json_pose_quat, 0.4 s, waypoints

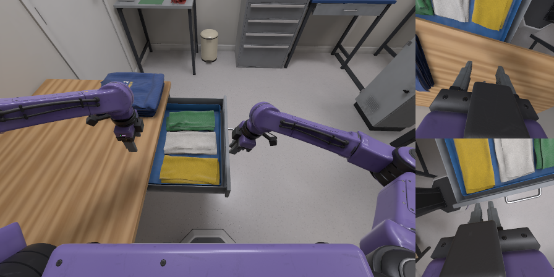R 462 -101 905, 3 33 -94, 100 -9 0, 16. L 456 267 967, 0 13 -99, -100 -4 -1, 56. Base. Head 0 56. Camera 121 0 1481, 56 0 -83, 0 -100 0
{"right": {"position": [0.462, -0.101, 0.905], "rotation": [0.113, -0.729, -0.664, -0.125], "gripper": 0.016}, "left": {"position": [0.456, 0.267, 0.967], "rotation": [0.046, -0.719, 0.692, 0.044], "gripper": 0.056}, "base": [0.000, 0.000, 0.000], "head": [0.000, 0.976]}

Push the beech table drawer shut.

{"right": {"position": [0.466, -0.137, 0.858], "rotation": [0.185, -0.723, -0.631, -0.212], "gripper": 0.009}, "left": {"position": [0.451, 0.307, 0.981], "rotation": [0.032, -0.731, 0.681, 0.032]}}
